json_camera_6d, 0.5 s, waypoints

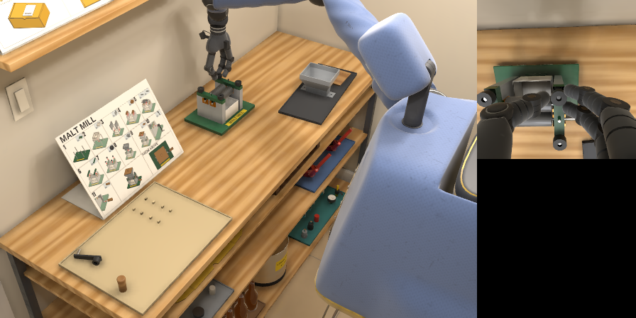R -79 -338 2255, -1 78 63, 62 -48 62, 20, tips 0 -22 177, 15 21 179, -15 21 178. Base. Camera 1297, 1 -78 -63
{"arm": {"position": [-0.079, -0.338, 2.255], "rotation": [-0.783, -0.398, 0.477, 0.621, -0.484, 0.616], "gripper": 0.020, "thumb": [0.000, -0.022, 0.177], "index": [0.015, 0.021, 0.179], "middle": [-0.015, 0.021, 0.178]}, "base": [0.000, 0.000, 0.000]}

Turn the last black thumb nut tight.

{"arm": {"position": [-0.079, -0.337, 2.256], "rotation": [-0.738, -0.430, 0.521, 0.675, -0.454, 0.581], "gripper": 0.001, "thumb": [0.000, -0.014, 0.174], "index": [0.015, 0.014, 0.176], "middle": [-0.015, 0.015, 0.176]}, "base": [0.000, 0.000, 0.000]}
